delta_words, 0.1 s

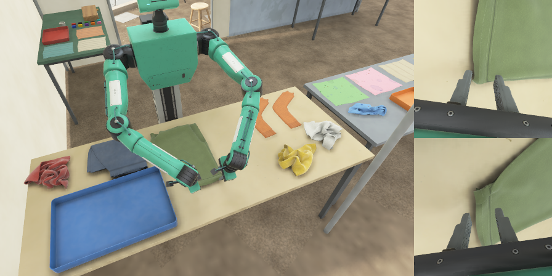R -84 1025 696, 6 89 44, -41 -38 83, 38. L 46 1025 747, -31 90 31, -24 -39 89, 35. Base. Camera 1870, -1 72 70, 100 2 0

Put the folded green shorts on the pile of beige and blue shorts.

R left 5 up 22 away 2 tipnear 7 cw 2 tipright 3 L right 1 up 22 away 5 tipnear 7 ccw 1 tipright 3 B500500500
